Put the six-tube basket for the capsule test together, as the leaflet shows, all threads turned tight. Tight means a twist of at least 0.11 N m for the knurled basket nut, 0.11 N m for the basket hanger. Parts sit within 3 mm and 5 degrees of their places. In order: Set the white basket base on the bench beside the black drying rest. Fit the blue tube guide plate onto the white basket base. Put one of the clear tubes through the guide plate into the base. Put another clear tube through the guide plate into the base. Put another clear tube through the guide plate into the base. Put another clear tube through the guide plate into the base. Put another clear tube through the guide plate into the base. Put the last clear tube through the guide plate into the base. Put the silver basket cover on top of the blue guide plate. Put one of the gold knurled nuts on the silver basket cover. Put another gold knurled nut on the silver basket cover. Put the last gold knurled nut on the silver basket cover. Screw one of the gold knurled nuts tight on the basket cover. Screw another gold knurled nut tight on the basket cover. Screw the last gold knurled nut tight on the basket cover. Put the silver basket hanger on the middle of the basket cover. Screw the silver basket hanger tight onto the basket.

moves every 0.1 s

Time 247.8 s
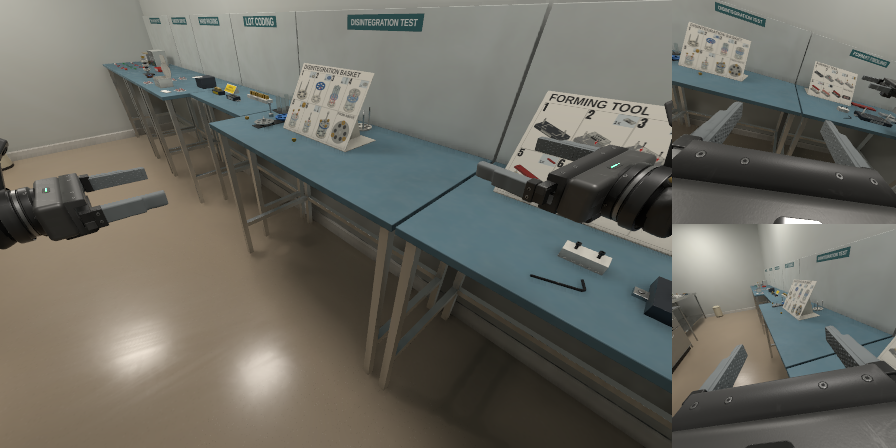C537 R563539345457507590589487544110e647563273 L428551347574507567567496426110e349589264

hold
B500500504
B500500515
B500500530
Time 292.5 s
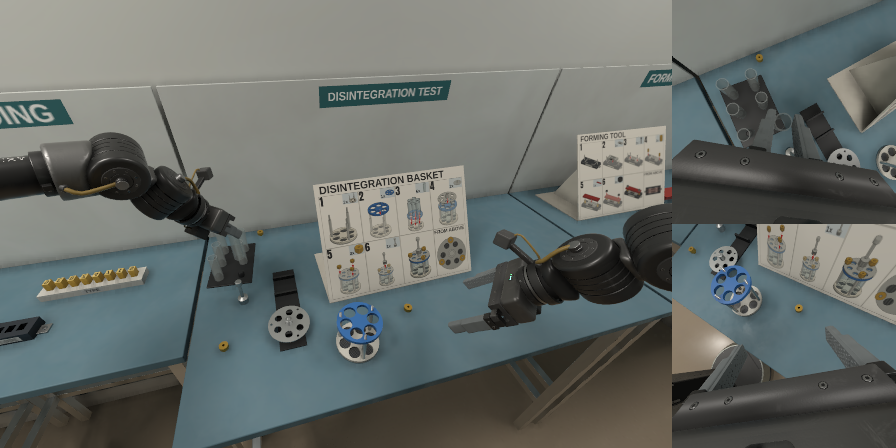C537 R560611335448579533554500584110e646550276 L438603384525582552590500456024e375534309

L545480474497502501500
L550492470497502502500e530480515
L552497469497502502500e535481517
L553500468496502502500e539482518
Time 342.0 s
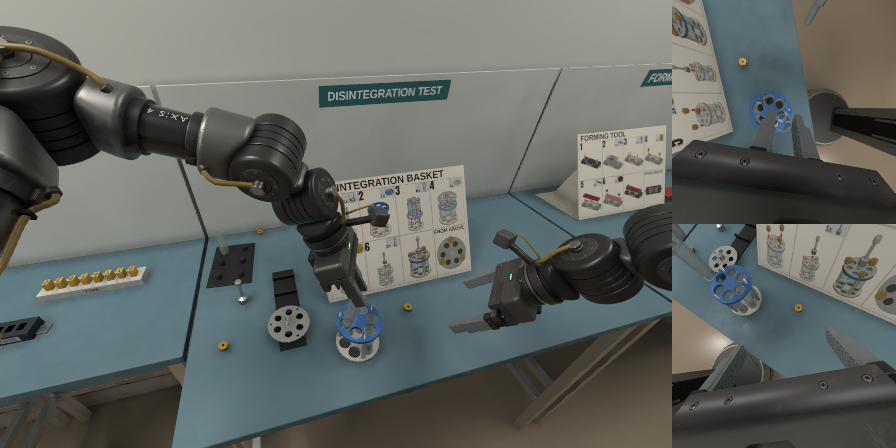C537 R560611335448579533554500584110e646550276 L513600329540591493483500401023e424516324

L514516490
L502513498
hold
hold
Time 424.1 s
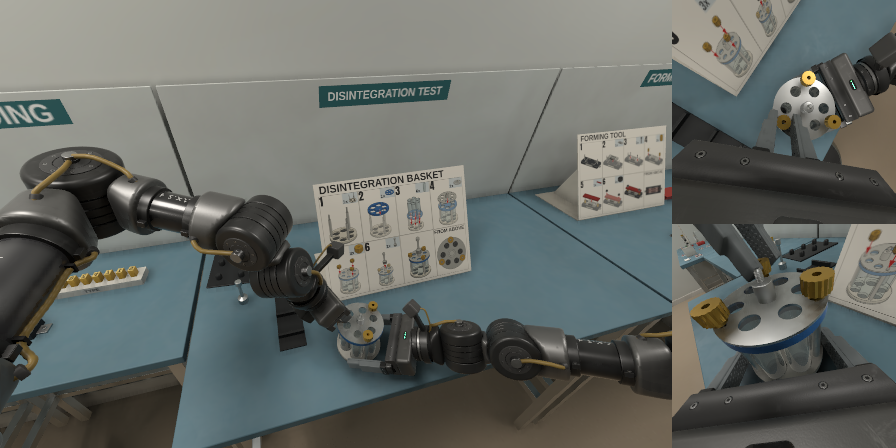C537 R510642335413539529531500595095e625591291 L503622338543585529557500418019e416546331

hold
hold
hold
hold
hold
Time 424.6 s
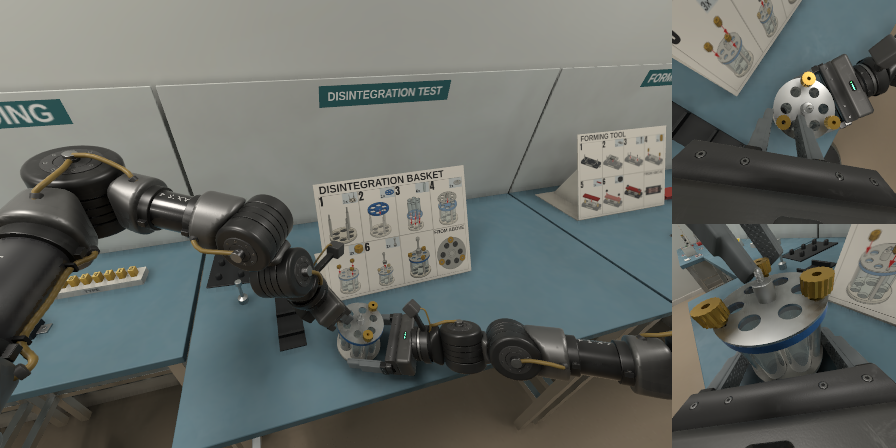C537 R510642335413539529531500595095e625591291 L503622338543585530557499418030e416546331

L500501500497500505500
L499501499493500510497
L499501499489500515500
L498502499487500519500
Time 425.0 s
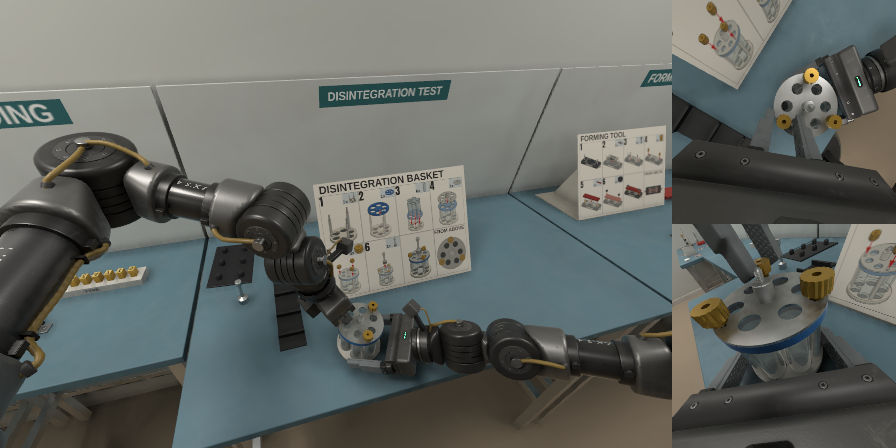C537 R510642335413539529531500595095e625591291 L503622338530593520557499418027e422542332

L498502499486500521500e544479500
L498501499487500520500
L499501499488500518500e544480495
L499501499490500515500e539482494
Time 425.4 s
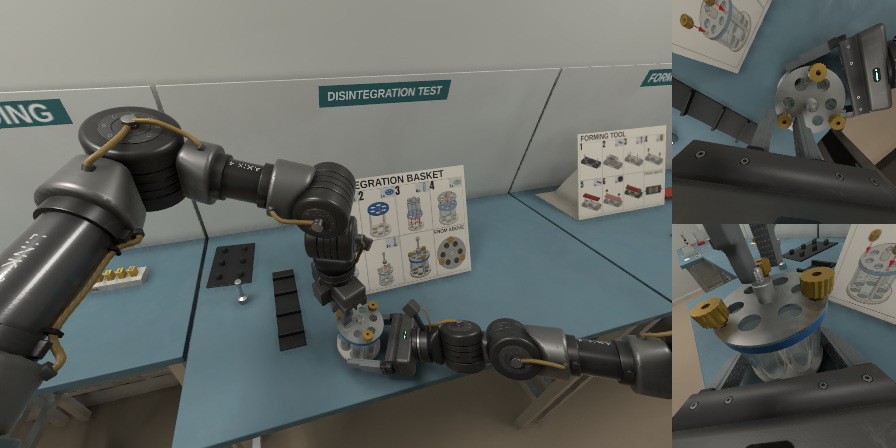C537 R510642335413539529531500595095e625591291 L502623337505600503557500418027e439535331

L499500500494500509500
hold
L499500500
hold
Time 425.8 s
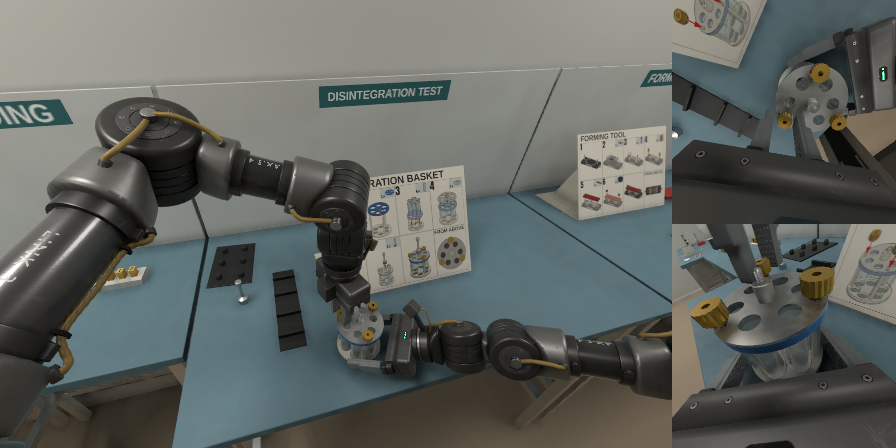C537 R510643335413539529531500595095e625591291 L502623337500600500557500418027e446532330

hold
L501500500500478500500e500497499
L500500500500456500500e500497499
L500500500500442500500
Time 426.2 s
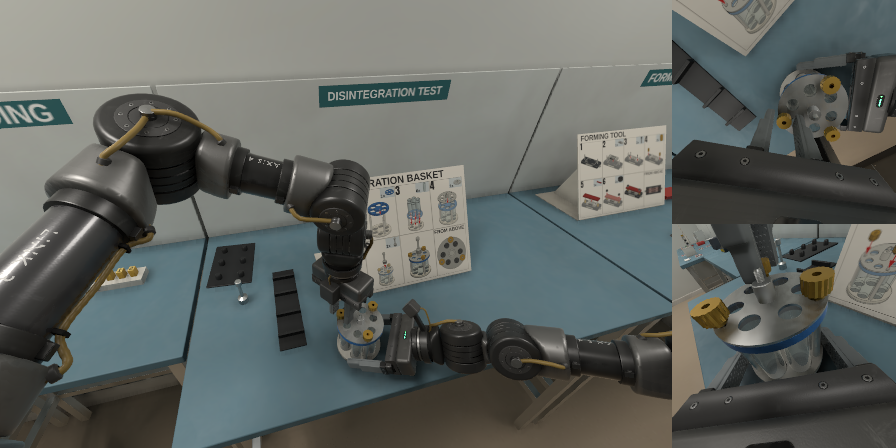C537 R510642335413539529531500595095e625591291 L502623337500600500583500444027e446531330

L499500499500441500500e501497499
L500500500500440500500
L500499500500441500500e500500500
L500500500500441500500e501500500
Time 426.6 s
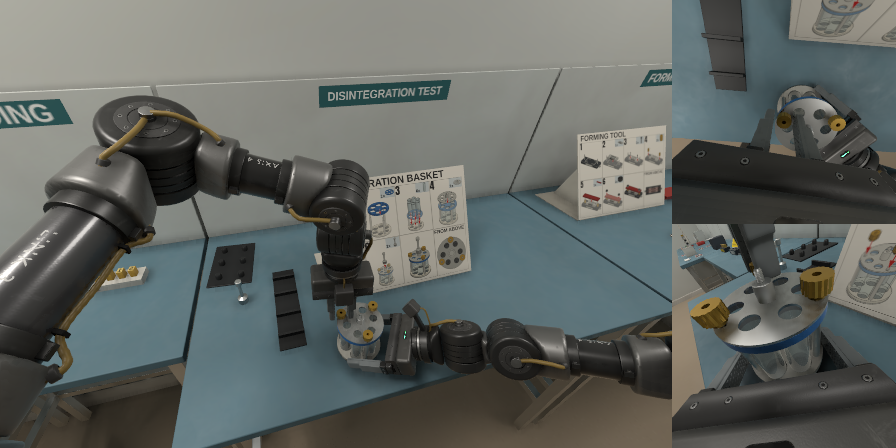C537 R510642335413539529531500595095e625591291 L502623337500600500598500520027e445532330

L500500500500441501500
L500500500500440501500e503498499
L500500499500440500500e501498499
L500499500500441500500
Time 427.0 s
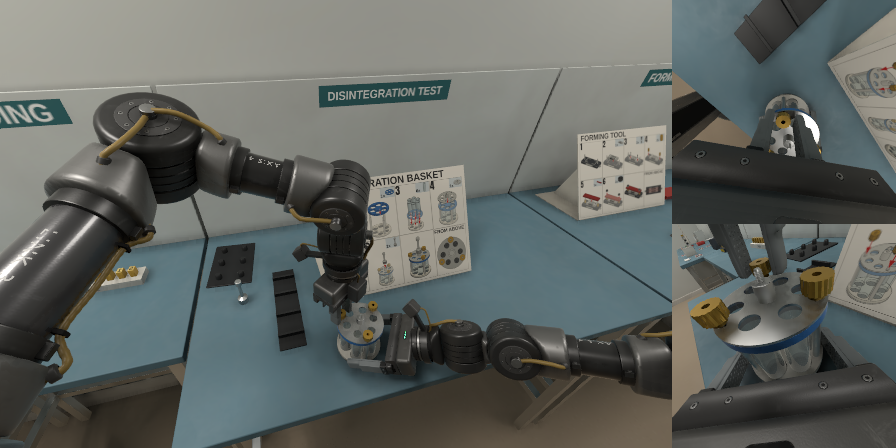C537 R510642335413539529531500595095e625591291 L502623337500600500562500579027e446531329

L500500500500441500500e499500500
L500500500500441500500
L500500500500441500500e500500500
L500500499500441500500e500499500
